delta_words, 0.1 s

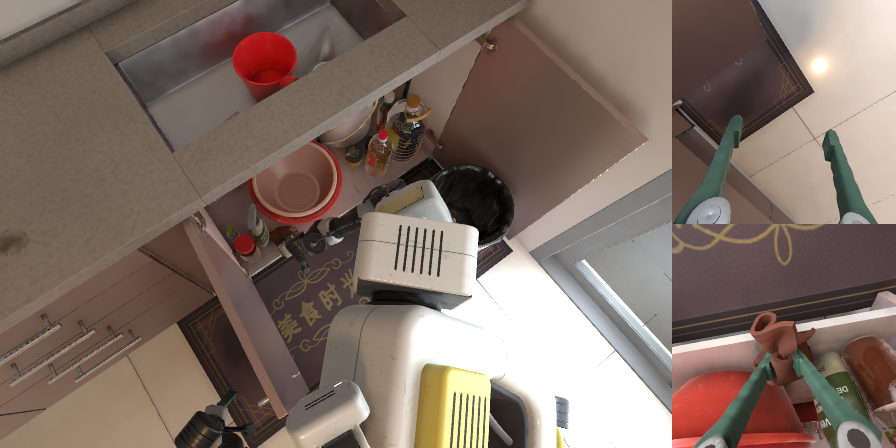R -166 1498 440, -26 90 35, -82 -1 -57, 14. L -289 1261 -140, 0 100 0, -16 0 -99, 124. Camera 1597, 1 95 32, 100 -1 0

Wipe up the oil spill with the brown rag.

R left 5 down 5 near 1 tipaway 0 close 6 L right 0
